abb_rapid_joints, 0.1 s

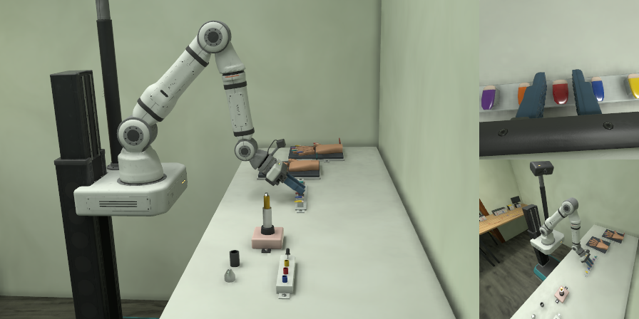R joints -5 37 136 5 -45 -1, 590 30 39, 79 0 -62, 0 -100 0, 28. Torso joints 494. Base. Camera 661 -1678 581, -15 96 -25, 99 14 -4
MoveAbsJ [-4.7,37.2,135.7,5.0,-44.8,-0.6], vmax, fine, tool0;
g_MoveTo 28.4;
Set_torso [493.9];
Set_base [0.0,0.0,0.0];

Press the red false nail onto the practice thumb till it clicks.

MoveAbsJ [-4.8,37.2,135.8,5.0,-44.9,-0.6], vmax, fine, tool0;
g_MoveTo 0.4;
